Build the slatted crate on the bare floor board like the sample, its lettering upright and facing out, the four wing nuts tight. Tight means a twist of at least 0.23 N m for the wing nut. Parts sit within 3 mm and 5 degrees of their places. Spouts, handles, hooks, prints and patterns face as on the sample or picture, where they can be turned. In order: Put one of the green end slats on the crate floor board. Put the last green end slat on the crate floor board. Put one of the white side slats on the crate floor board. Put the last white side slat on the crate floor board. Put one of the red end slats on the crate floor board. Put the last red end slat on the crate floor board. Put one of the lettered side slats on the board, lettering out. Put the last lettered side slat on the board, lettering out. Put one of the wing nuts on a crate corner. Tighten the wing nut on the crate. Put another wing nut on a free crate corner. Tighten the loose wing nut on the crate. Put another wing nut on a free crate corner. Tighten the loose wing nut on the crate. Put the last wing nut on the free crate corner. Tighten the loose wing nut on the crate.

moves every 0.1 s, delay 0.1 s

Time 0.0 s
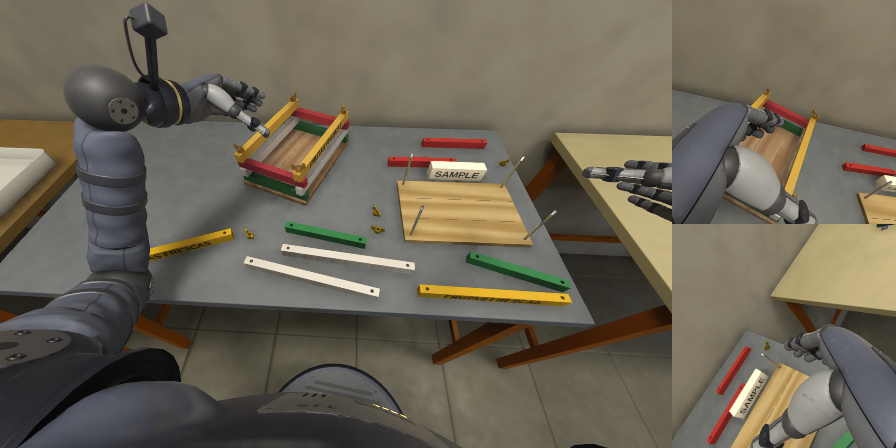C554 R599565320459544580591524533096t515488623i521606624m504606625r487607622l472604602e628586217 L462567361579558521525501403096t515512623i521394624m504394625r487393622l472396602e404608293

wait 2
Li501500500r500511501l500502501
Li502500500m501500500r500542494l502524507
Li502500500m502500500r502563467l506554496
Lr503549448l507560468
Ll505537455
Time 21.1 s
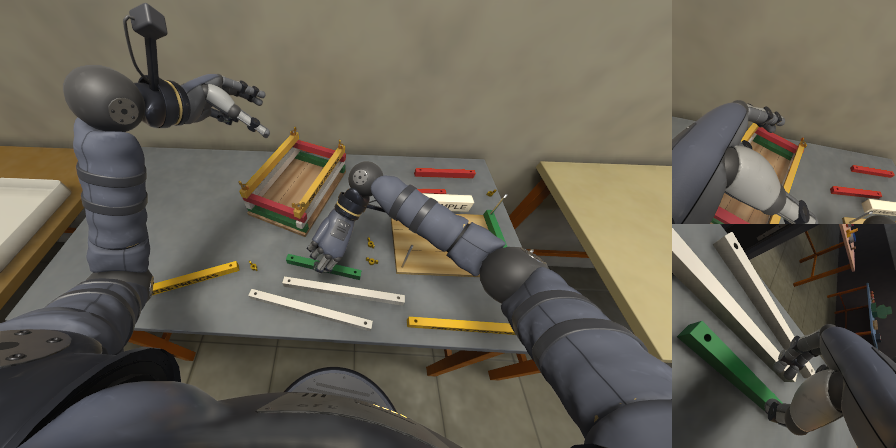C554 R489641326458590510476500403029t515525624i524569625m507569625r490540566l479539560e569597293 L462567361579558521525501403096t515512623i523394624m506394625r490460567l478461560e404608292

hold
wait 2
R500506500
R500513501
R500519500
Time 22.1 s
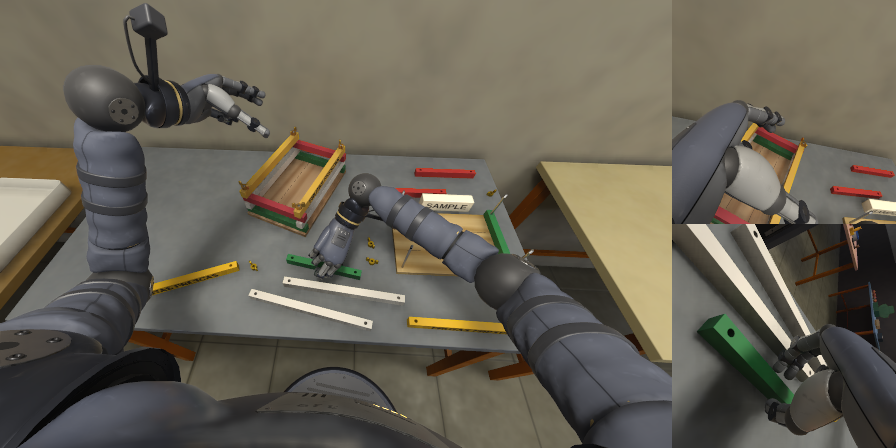C554 R489651326458590510476500403029t515525624i524569625m507569625r490540566l479539560e566600291 L462567361579558521525501403096t515512623i523394624m506394625r490460567l478461560e404608292

hold
hold
Rt500503500i500497500m500496500
Rt500511500i500489500m500488500
Ri500489500
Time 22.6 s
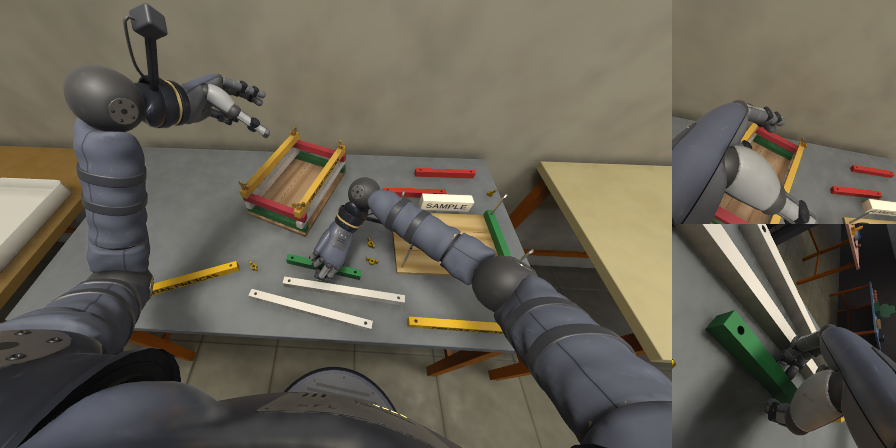C554 R489652326458590511476500403025t515526624i524567625m507567625r490540566l479539560e566601291 L462567361579558521525501403096t515512623i523394624m506394625r490460567l478461560e404608292

Rt500504499i500498499m500498499
Rt501511496i499498498m499497497r500500498l500500498
R500500500t502516495i499495498m499494497r500500497l501500497
Rt501512496
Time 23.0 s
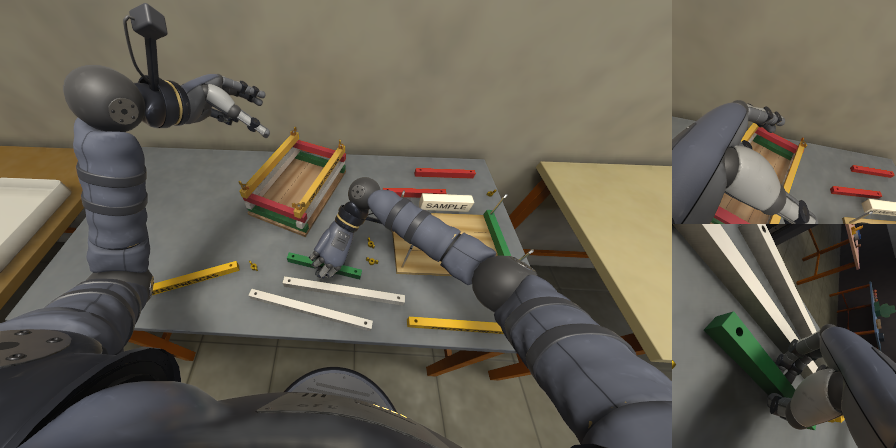C554 R490653326458590511476500403014t515533623i524563625m506562625r490540565l479539558e566601291 L462567361579558521525501403096t515512623i523394624m506394625r490460567l478461560e404608292

Rr500500497l501501497
Ri499493498m500493497r500500497
Rt501512497r500500497l500500498
Ri499494498r500500497l500500498
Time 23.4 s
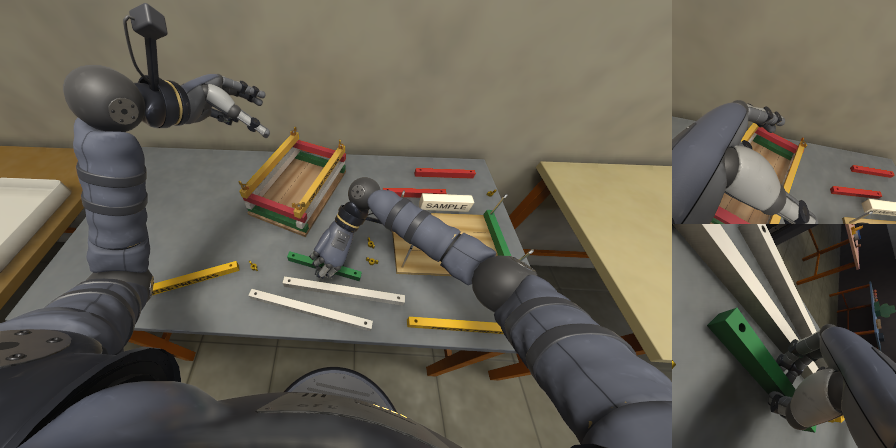C554 R489652326458590511476500403013t515533623i524562625m506561625r490540561l479540555e566601291 L462567361579558521525501403096t515512623i523394624m506394625r490460567l478461560e404608292

R500499500
R500494500r500501497l500501498
R501487500500501500500
R508482502500506500500
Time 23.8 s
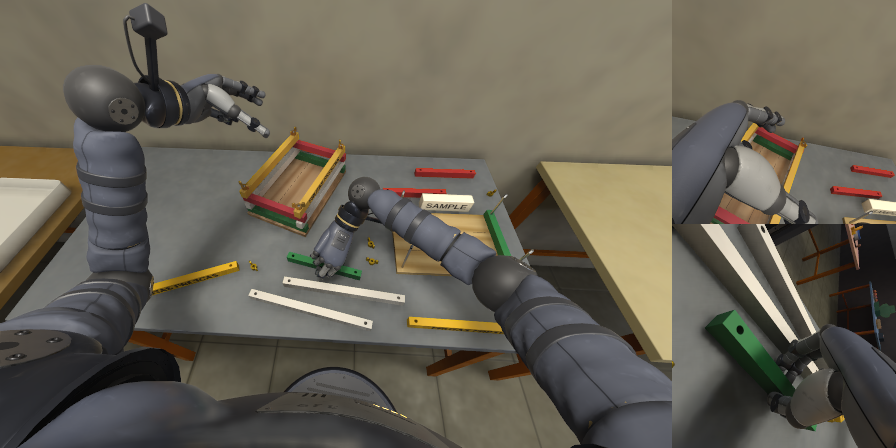C554 R489651326458590511476500403013t515533624i524562625m506561625r491541558l479540552e567600291 L462567361579558521525501403096t515512623i523394624m506394625r490460567l478461560e404608292

R515479505500511500500r499501499l500501499
R521479507500515501500t501515495i499493498
R524480508500517501500t501517494m499492497r499501499
R525482509500518500500t501519493i498491497m499491496r500502499e532496490
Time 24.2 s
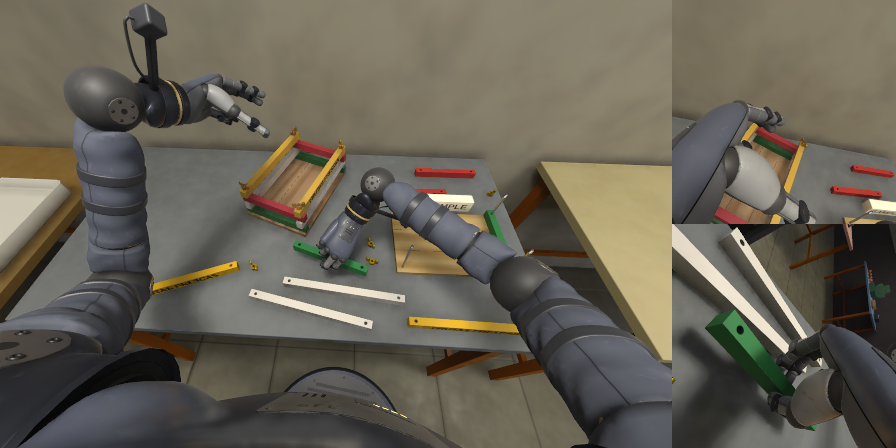C554 R496642329460590518459500409013t515533624i524562625m506561625r490542556l478541551e578600288 L462567361579558521525501403096t515512623i523394624m506394625r490460567l478461560e404608292

R525483509500518500500
R524484508500518500500i498490497m500489496
R524485508499518500500
R524485509499518500500
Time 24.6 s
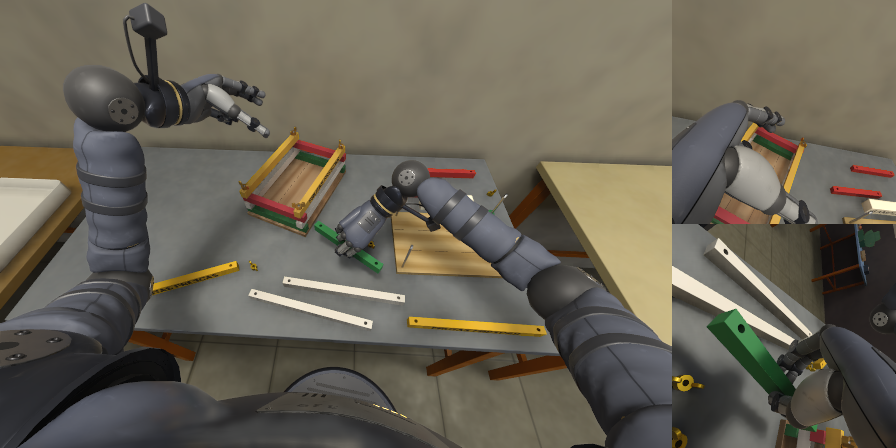C554 R507635333466590528436500423012t515533624i523562625m506561625r490543556l478542551e590598283 L462567361579558520525501403096t515512623i523394624m506394625r490460567l478461560e404608292

R524485509500518500500
R524486509500517500500
R524486509500517500500
R524486509500518501500
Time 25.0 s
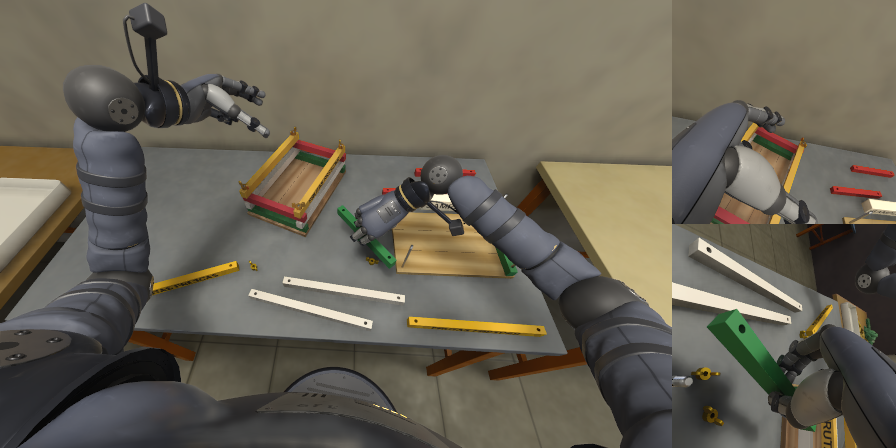C554 R518629337474590535418499442012t515533624i523561625m507561625r490543556l478542551e599596278 L462567361579558521525501403096t515512623i523394624m506394625r490460567l478461560e404608292

R524487509500518501500
R524488509500518500500
R524488509500518500500
R524488509500518500500
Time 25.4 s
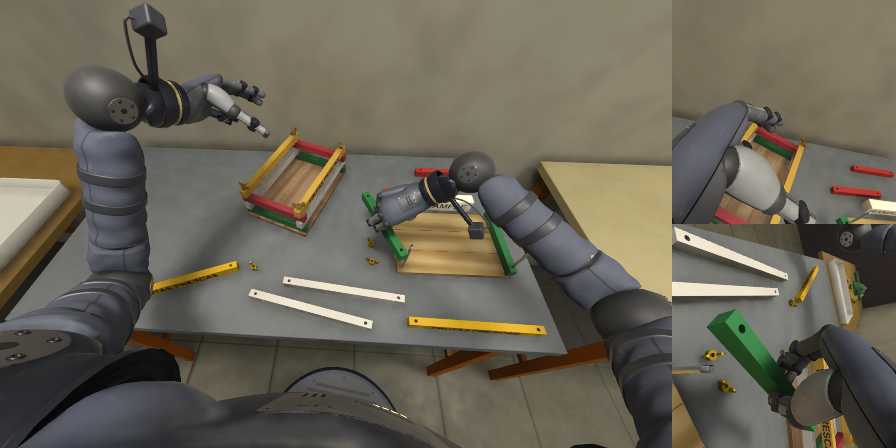C554 R528623341484590541406499466012t515533624i523561625m507561625r490543556l478542551e606594273 L462567361579558521525501403096t515512623i523394624m506394625r490460567l478461560e404608292

R523490509500518500500
R522492509500516500500
R519494508500514500500e511493492
R514498505500511500500
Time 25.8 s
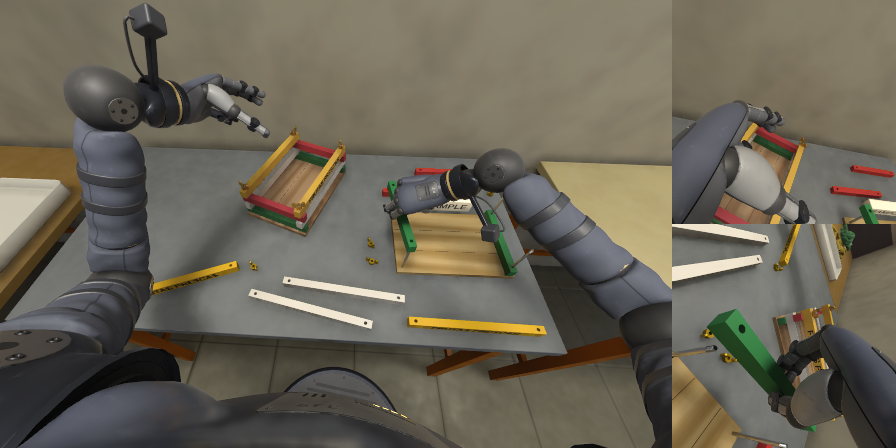C554 R538620345494590543400499490012t515533624i523561625m507561625r490543556l478542551e612592269 L462567361579558521525501403096t515512623i523394624m506394625r490460567l478461560e404608292

R509502503500507500500t501516495i499492498m499491496
R504503501500503500500t500513496i500493498m499493496
hold
Rm500493497
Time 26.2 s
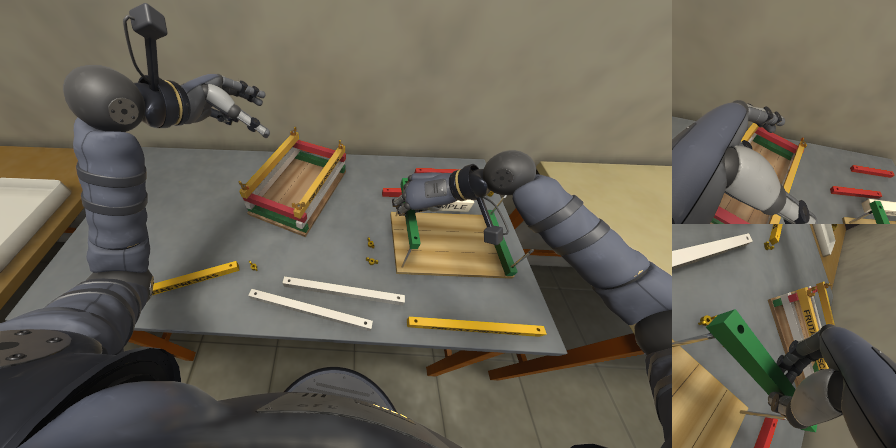C554 R542620347498590544400498499013t515533624i524561625m506561625r490543556l478542551e613591267 L462567361579558521525501403096t515512623i523394624m506394625r490460567l478461560e404608292

Ri499494498
hold
R499501500499501499500
R499503500498502499500
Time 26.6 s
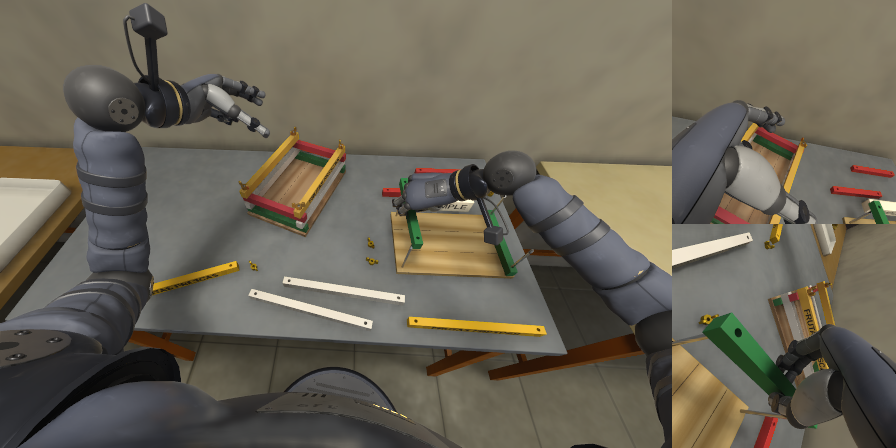C554 R542620347499590543400499499013t514533624i524561625m507561625r490543556l478542551e613591267 L462567361579558521525501403096t515512623i523394624m506394625r490460567l478461560e404608292

R499505499498503499500
R500506499498502499500
R500506499
R500506500
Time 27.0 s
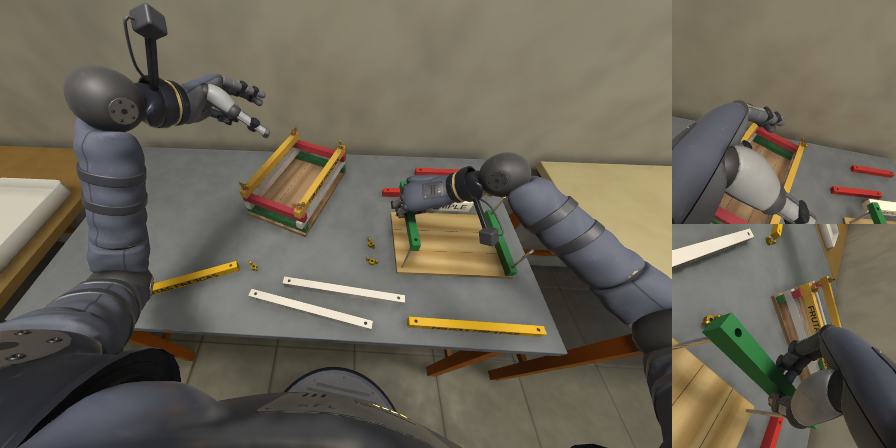C554 R542622346501591541400500503013t514533624i524561625m507561625r490543556l478542551e612592268 L462567361579558521525501403096t515512623i523394624m506394625r490460567l478461560e404608292

R500506500t502516495i499493498m499491496
Rt503518494i499492497m499490496
Rt503520493i498491497m499489495
hold
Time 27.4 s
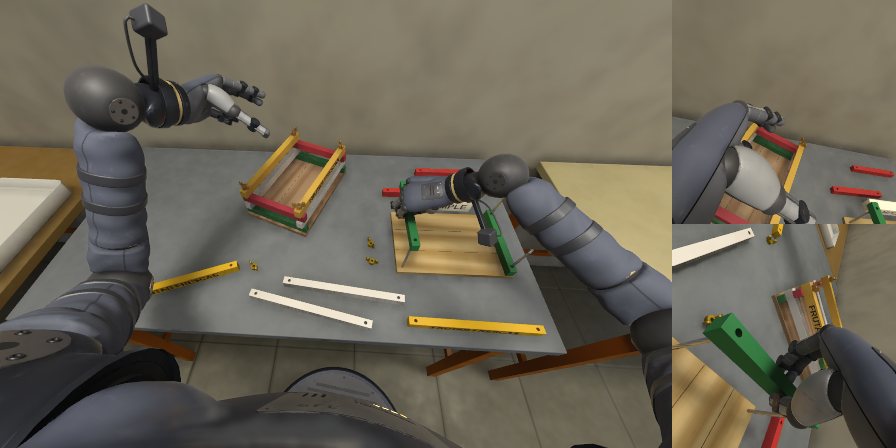C554 R542622347501591541400500503012t514533624i524561625m506561625r490543556l478542551e612592268 L462567361579558521525501403096t515512623i523394624m506394625r490460567l478461560e404608293

Rt504520493m500490496
R500500500
R499496500500500500500
R499496500
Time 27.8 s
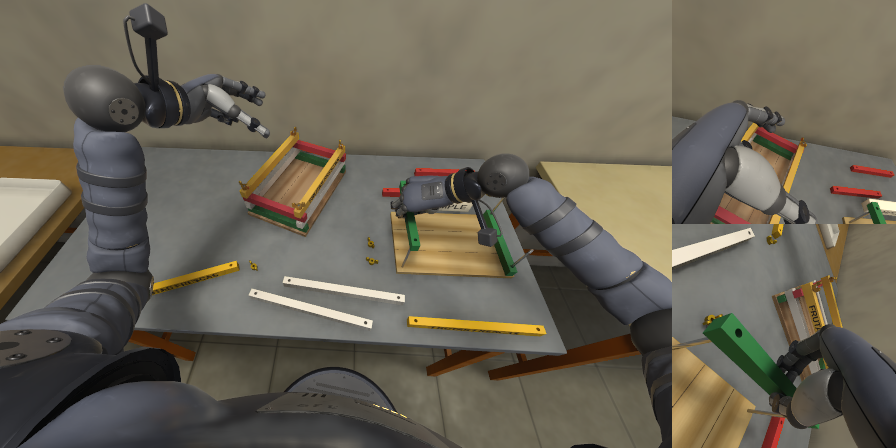C554 R542622346501591541400500503012t514533624i523561625m507561625r490543556l478542551e612592268 L462567361579558521525501403096t515512623i523394624m506394625r490460567l478461560e404608293

Rt502513496i500494498m499493497
hold
hold
R501501501
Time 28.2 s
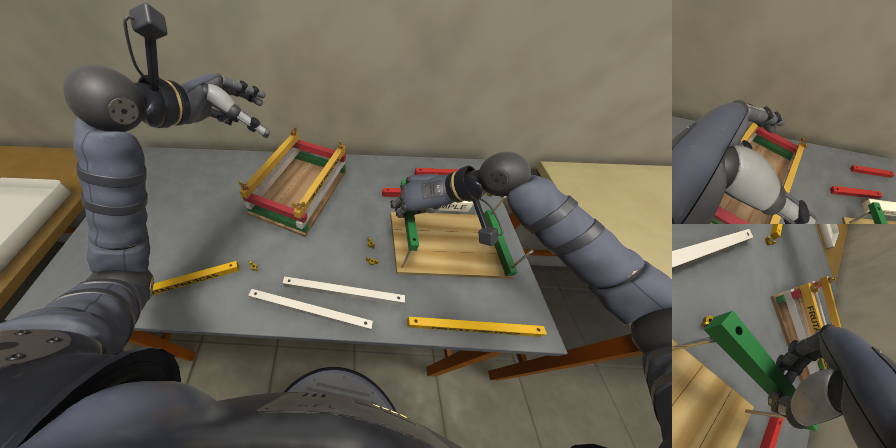C554 R541621346501591541400500503013t515533624i524561625m506561625r490543556l478542551e612592268 L462567361579558521525501403096t515512623i523394624m506394625r490460567l478461560e404608293

R502503501500499501500
R502505500
R501506499
R500504499
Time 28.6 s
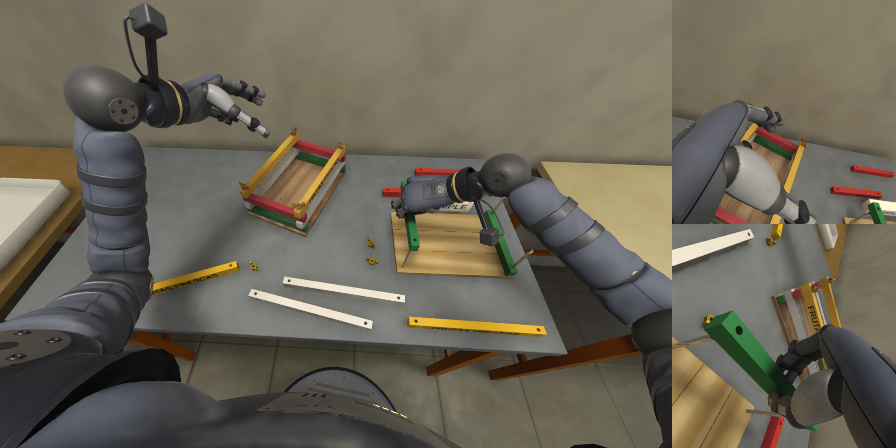C554 R542623346500591541400499502013t515533624i524561625m506561625r490543556l478542551e612592267 L462567361579558521525501403096t515512623i523394624m506394625r490460567l478461560e404608292

hold
R500500500
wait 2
R501501500500500502500
R502502500500500504500
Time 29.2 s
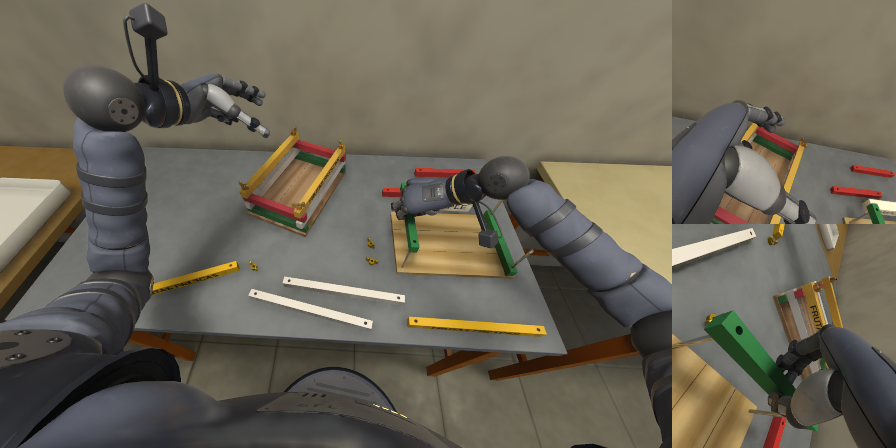C554 R542624346500591541400499502013t515533624i524561625m506561625r490543556l478542551e612593267 L462567361579558521525501403096t515512623i523394624m506394625r490460567l478461560e404608292

R502508500
R501514500
R500517500t501515495i498493498
R500518500t501514496
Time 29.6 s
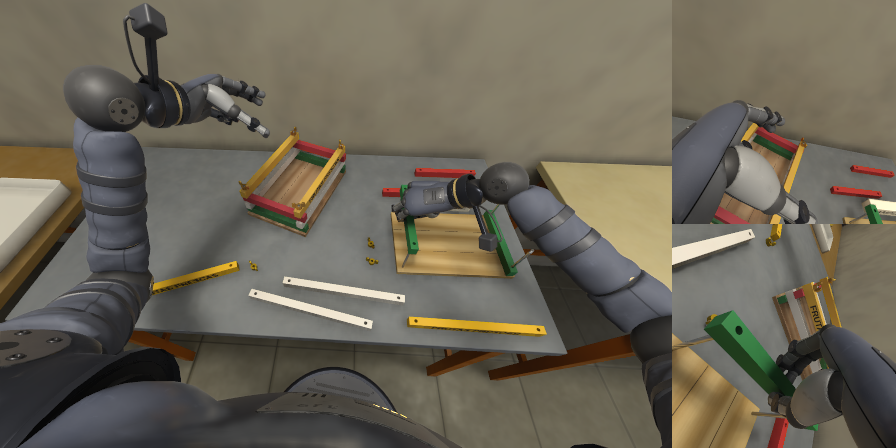C554 R542628346497591541400496502013t515533624i524561625m506561625r490543556l478542551e612595265 L462567361579558521525501403096t515512623i523394624m506394625r490460567l478461560e404608292

R499524500501500499500
R499531499500500498500
R499533500500500498500
R499532500
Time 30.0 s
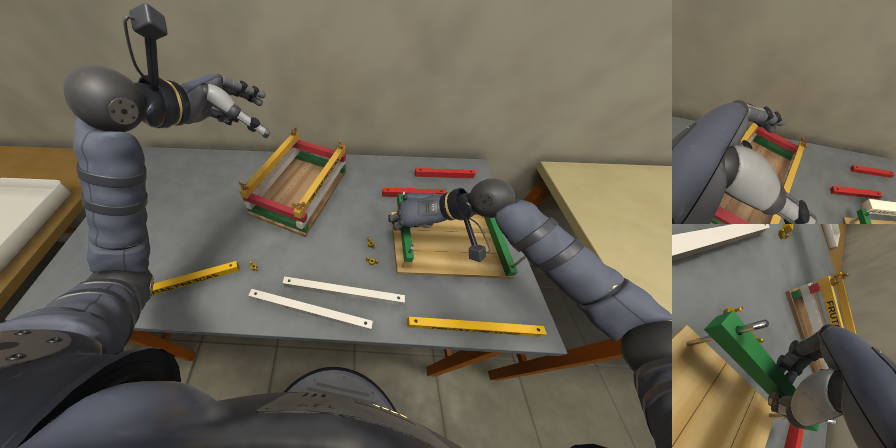C554 R542639347499591541400498502013t515533624i523561625m506561625r490543556l478542551e610599263 L462567361579558521525501403096t515512623i523394624m506394625r490460567l478461560e404608292

R499526500500500499500
R500518500t501510497i500495498m500495498
R500508500t500504499i500498499m500498499
Rt500499500i500501500m500501500
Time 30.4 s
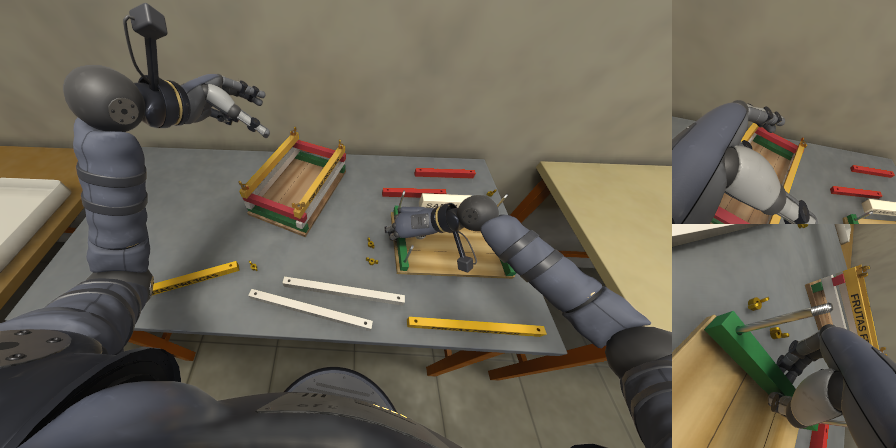C554 R542649347500591541400499502013t515533624i524561625m506561625r490543556l478542551e608602263 L462567361579558521525501403096t515512623i523394624m506394625r490460567l478461560e404608292

Rt500498500i499502500m500502500
Rt500497500i500503500m500503500
Rt500496500i500504500m500504500
Rt500494500i500505500m500506500r500498504l500499501
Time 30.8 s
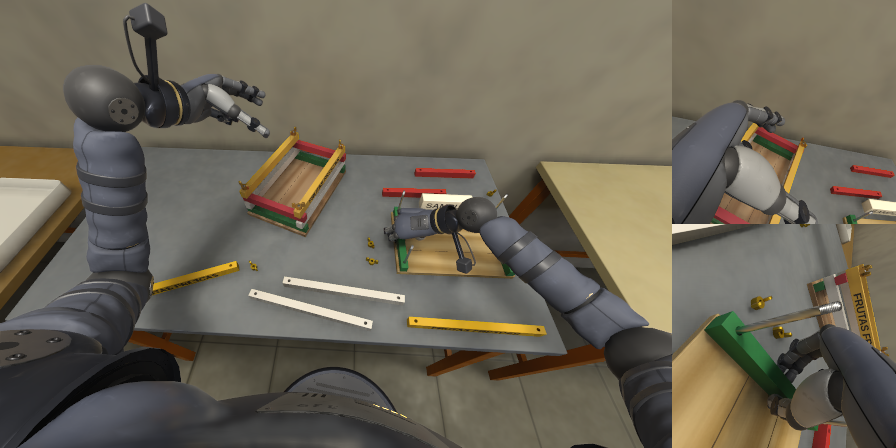C554 R542649347500591541400499502021t514529624i523565625m506565625r490543556l478542551e608602263 L462567361579558521525501403096t515512623i523394624m506394625r490460567l478461560e404608292

Ri500504500r500499503l500498505
Rt501497500r500498507l500499504
Rr500499504
Rr500500504l501500502
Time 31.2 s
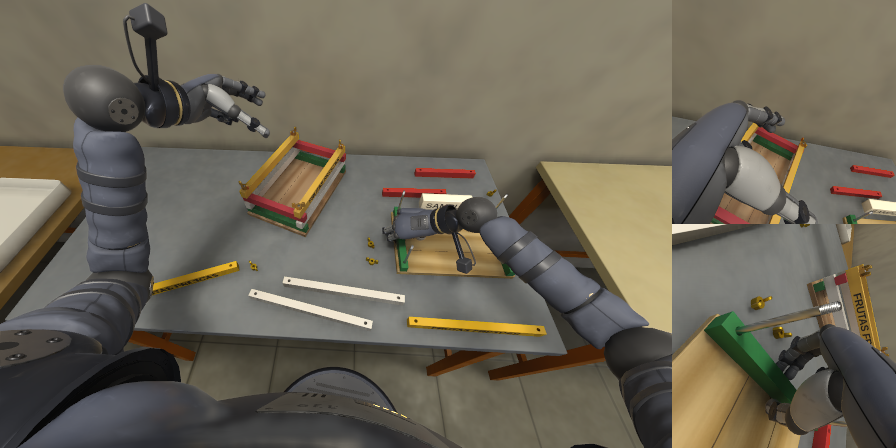C554 R542649347500591541400499502029t515524624i523569625m506569625r490541562l478540555e608602263 L462567361579558521525501403096t515512623i523394624m506394625r490460567l478461560e404608292

Rr500500502
Rr500500502l500500502
Rr500500502l500500502
Rr500500502
R500499500r500499501
R500493500l500499501
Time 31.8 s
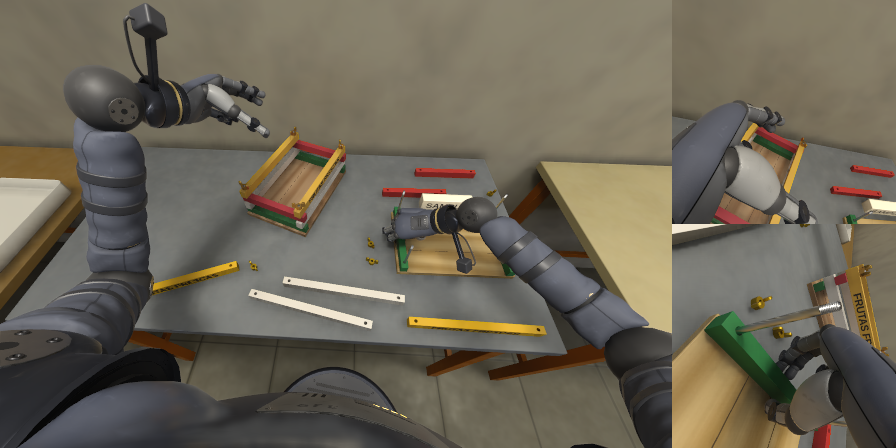C554 R542649347500591541400499502030t515524624i523569625m506569625r490541566l478540559e608602263 L462567361579558521525501403096t515512623i523394624m506394625r490460567l478461560e404608292

R499484499
R496473497498504500500
R492466494495509500500l501500500
R489469491492513500500
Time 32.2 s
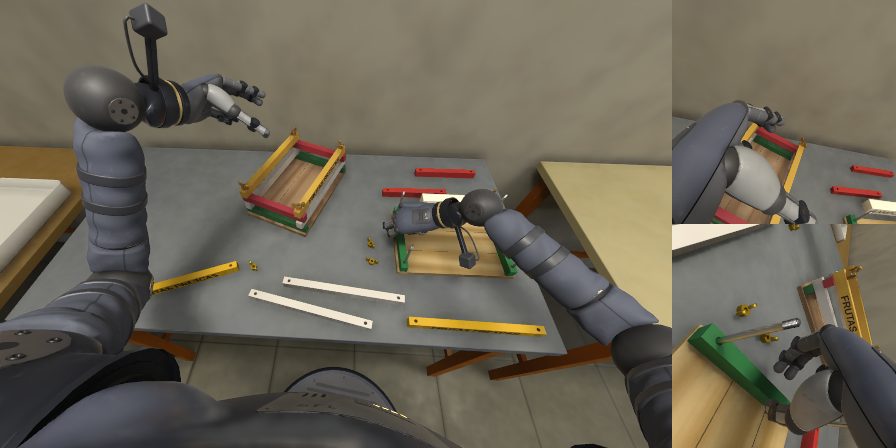C554 R540639345502592538400499508030t515524624i523569625m506569625r490540566l478539559e609599264 L462567361579558521525501403096t515512623i523394624m506394625r490460567l478461560e404608292

R487477490491515501500
R485485489490516502500
R485489489490517503500
R486492489490517503500
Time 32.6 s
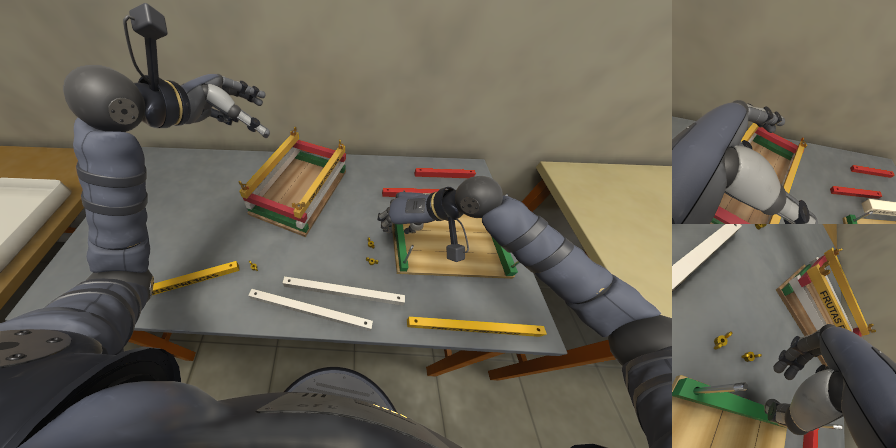C554 R535631340507597524405499531030t515524624i523569625m506569625r490540566l479539559e608598267 L462567361579558521525501403096t515512623i523394624m506394625r490460567l478461560e404608292

R487495489491517504500
R486497489491517505500
R487498488491517505500
R487499488491517505500
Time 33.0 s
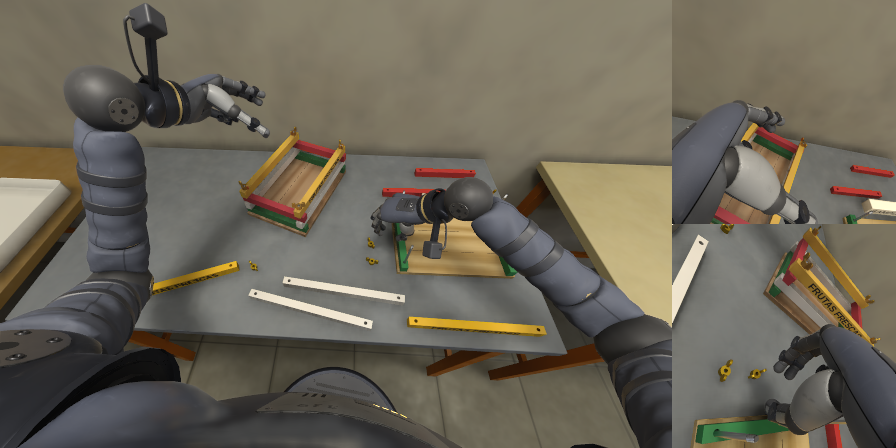C554 R529630335505599509416499554030t515524624i523569625m506569625r490540566l479539559e605601267 L462567361579558521525501403096t515512623i523394624m506394625r490460567l478461560e404608292

R487500489492517506500
R487500489493516506500
R488501488493516507500
R488502488493517507500
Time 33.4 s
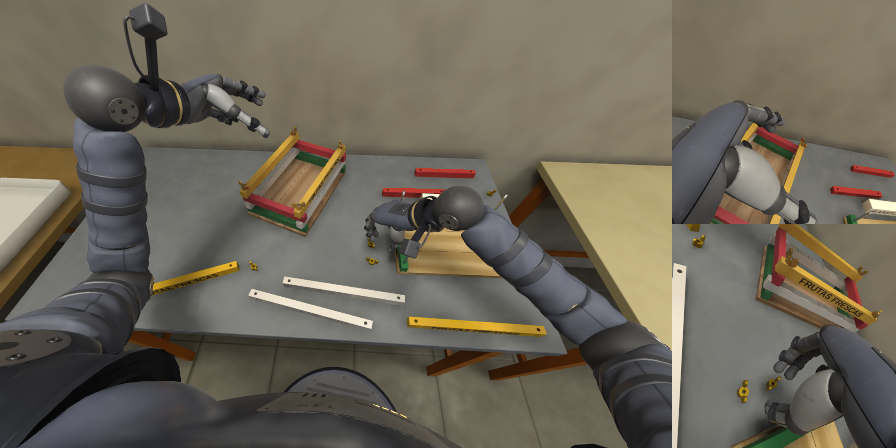C554 R523630329496600498431499573030t515524624i523569625m506569625r490540566l479539559e601606266 L462567361579558521525501403096t515512623i523394624m506394625r490460567l478461560e404608292

R488503488493517508500
R488504488494517508500
R487504488495516508500
R488505488496516509500
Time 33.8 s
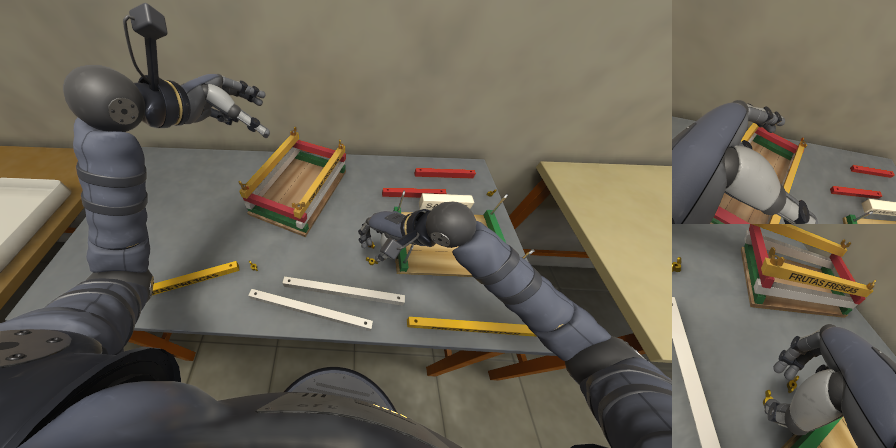C554 R517631324483598491452499588030t515524624i523569625m506569625r490540566l479539559e597612261 L462567361579558521525501403096t515512623i523394624m506394625r490460567l478461560e404608292

R488505487496517509500
R488506487496517509500
R488507487497516509500
R488507487498516509500
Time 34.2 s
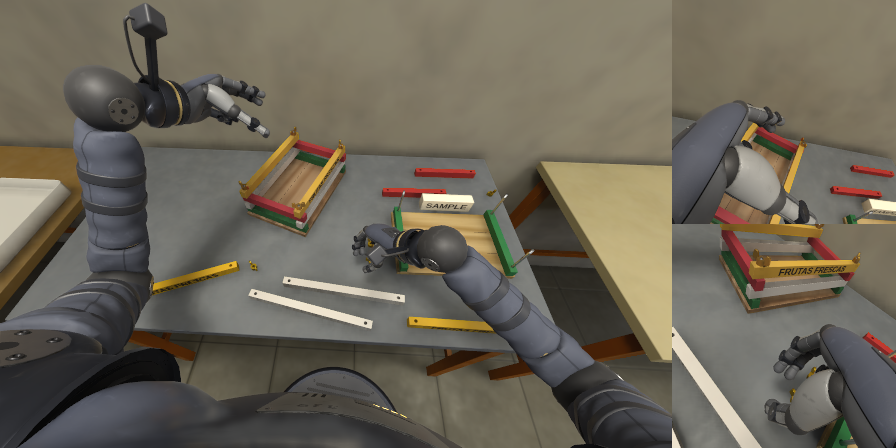C554 R512634319467594492475499597030t515524624i523569625m506569625r490540566l479539559e593619252 L462567361579558521525501403096t515512623i523394624m506394625r490460567l478461560e404608292

R488507486498517510500
R488509486498517510500e486515471
R488510486499516510500
R488511487500515509500
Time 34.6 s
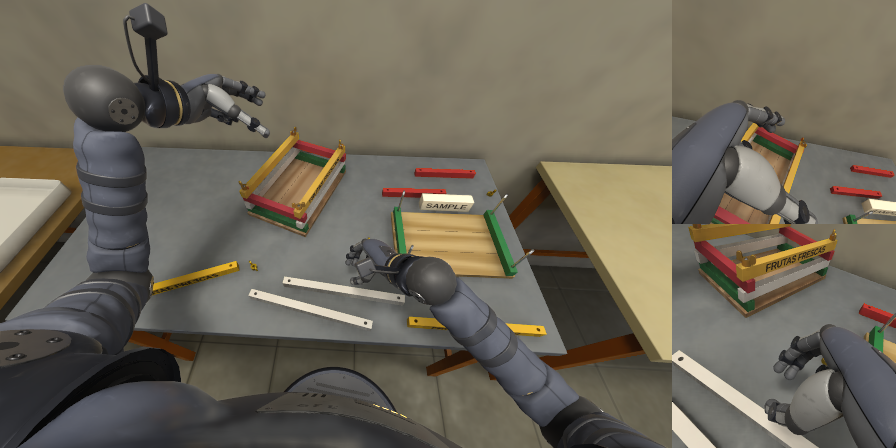C554 R506637313453588500499500600030t515524624i523569625m506569625r490540566l479539559e586626240 L462567361579558521525501403096t515512623i523394624m506394625r490460567l478461560e404608292

R489511488501514508500
R492510490501510506500
R495509493500506504500
R498506497500503502500
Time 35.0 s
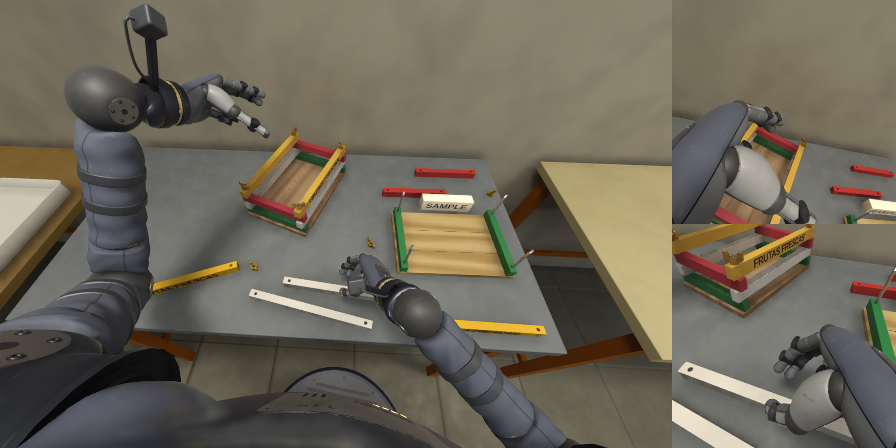C554 R502641310445583508515500599030t515524624i523569625m506569625r490540566l479539559e581629228 L462567361579558521525501403096t515512623i523394624m506394625r490460567l478461560e404608293

hold
hold
hold
R499506501
R499513501
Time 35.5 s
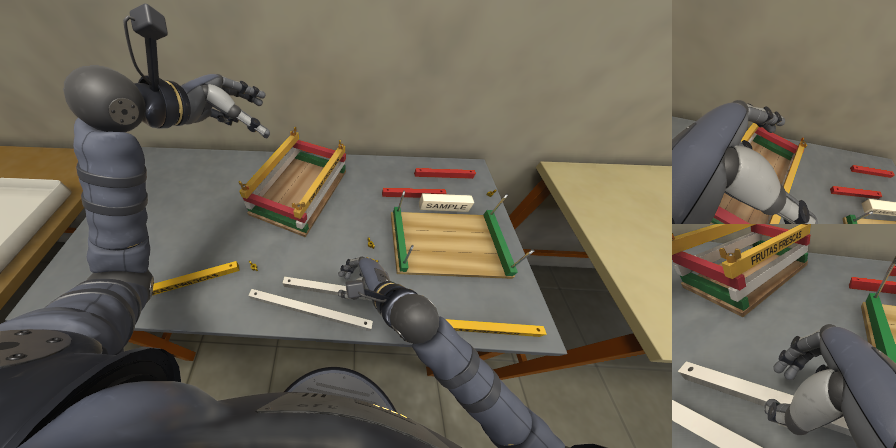C554 R502642309445583509516500599030t515524624i523569625m506569625r490540566l479539559e580630227 L462567361579558521525501403096t515512623i523394624m506394625r490460567l478461560e404608292

R499519501
R500521501500501500500
R500518500
R500514500
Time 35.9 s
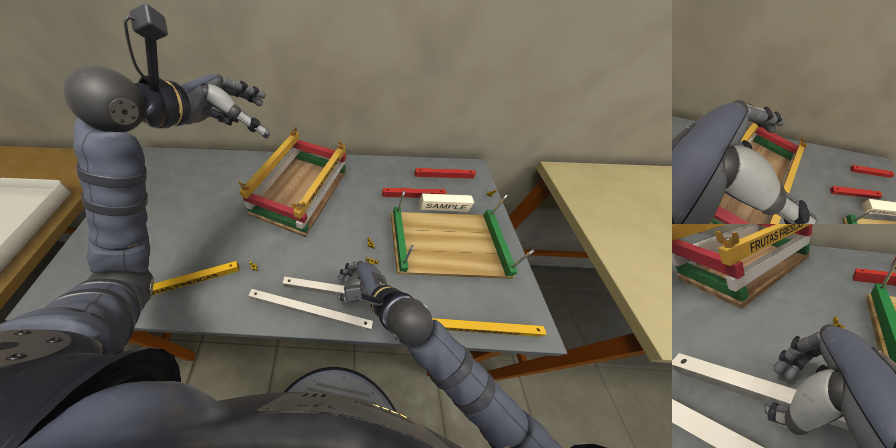C554 R502650310445583509516500599030t515524624i523569625m506569625r490540566l479539559e580630224 L462567361579558521525501403096t515512623i523394624m506394625r490460567l478461560e404608292

R501508500
hold
R500502499
Rt500504500i500497500m500497500
Rt500512500i500489500m500489500
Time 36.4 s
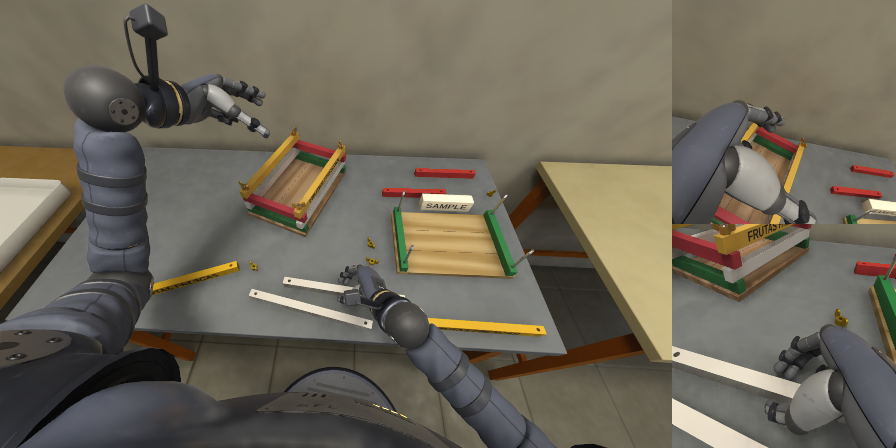C554 R502653310445583510517499599029t515524624i523569625m506569625r490540566l479539559e580630224 L462567361579558521525501403096t515512623i523394624m506394625r490460567l478461560e404608292

hold
Rt500502499i500501500m500501500
Rt501506497i500501499m499502499r500500498l500500499
Rt501514494i499496497m499498497r500500497l500500497
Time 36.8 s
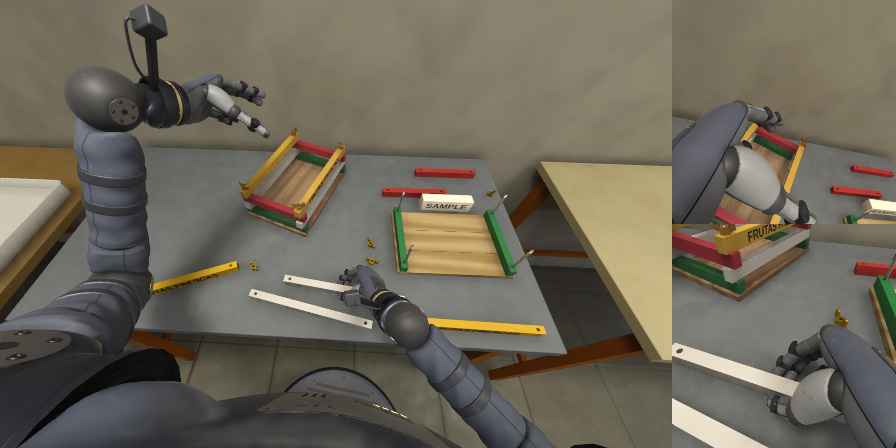C554 R502653310445583510516499599017t515531624i523563625m507563625r490540566l479539559e580630224 L462567361579558521525501403096t515512623i523394624m506394625r490460567l478461560e404608292

Rt502518493i499493497m499494497r500500497
Rt501515495r500500497l501500497
Rt501516495i499491498m500493499r500500497
Rt501515495r500500497l501501498
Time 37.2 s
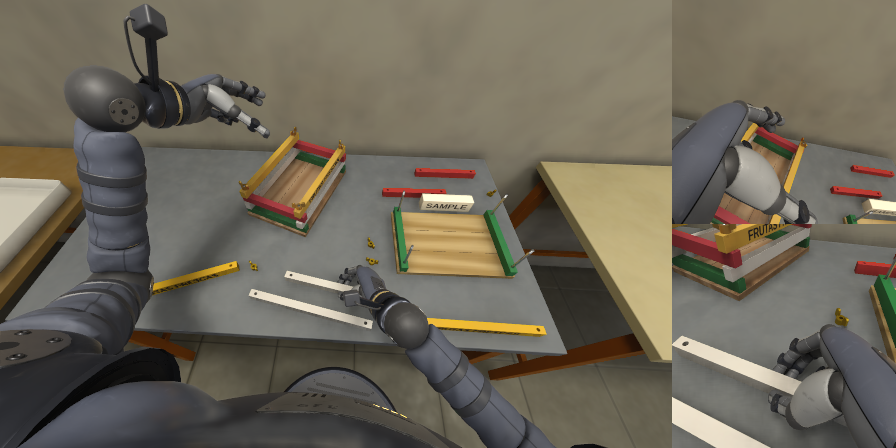C554 R502653310445583510516500599013t516534623i523563624m506562623r490540562l479539556e580630224 L462567361579558521525501403096t515512623i523394624m506394625r490460567l478461560e404608292

Ri499490497m500493498r500500497l500500498
R500500500t501517494l500500498
R500494500r500501497l500500498
R501486500e504499507
